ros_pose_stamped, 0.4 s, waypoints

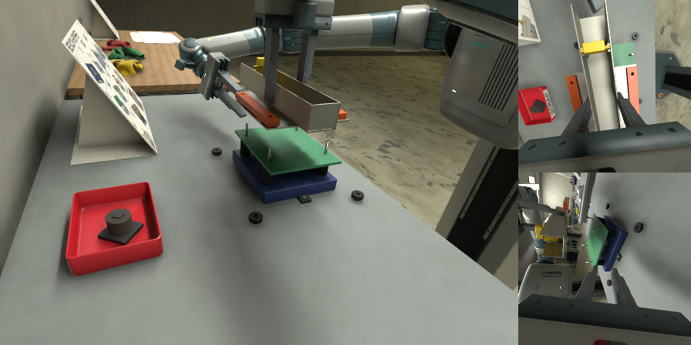R 622 -231 899, -54 75 -38, 24 -30 -92, 33. L 577 6 1007, 0 0 -100, -97 -24 0, 56. Base. Camera 736 568 1175, -18 -84 -51, -98 17 7
right_pose: {position: {x: 0.6222, y: -0.2309, z: 0.8986}, orientation: {x: -0.788, y: -0.266, z: 0.165, w: 0.530}}
right_gripper: {position: 0.0329}
left_pose: {position: {x: 0.5767, y: 0.0062, z: 1.0069}, orientation: {x: -0.786, y: 0.618, z: 0.002, w: 0.001}}
left_gripper: {position: 0.0556}
base: {forward: 0.0000, left: 0.0000, turn_left: 0.000}

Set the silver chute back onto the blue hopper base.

right_pose: {position: {x: 0.6635, y: -0.1816, z: 0.9013}, orientation: {x: -0.767, y: -0.593, z: 0.147, w: 0.194}}
right_gripper: {position: 0.0379}
left_pose: {position: {x: 0.5555, y: -0.0478, z: 0.9968}, orientation: {x: -0.785, y: 0.620, z: -0.001, w: -0.001}}
left_gripper: {position: 0.0398}
base: {forward: 0.0001, left: 0.0000, turn_left: 0.000}
